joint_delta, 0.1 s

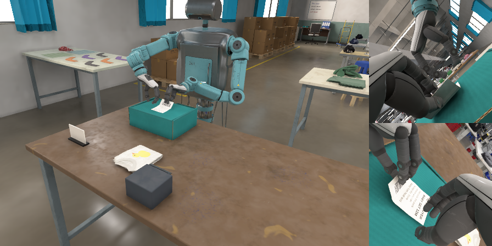R joints 83 14 -71 59 96 -68 -52, 584 -19 950, 6 0 -100, 3 100 0, 27, tips 15 26 124, 21 68 125, 4 68 126. L joints 26 15 -60 114 -51 -68 63, 509 28 933, 75 1 -67, -67 8 -74, 0, tips 16 -36 124, 21 -49 125, 4 -47 125. Torso joints 300. Base. Camera 1549 791 1395, -77 -48 -42, -54 84 3

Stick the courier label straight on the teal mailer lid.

R499497499501498502503501t500500500i500500500 Lt500495498i499503499m500502499 B500500500
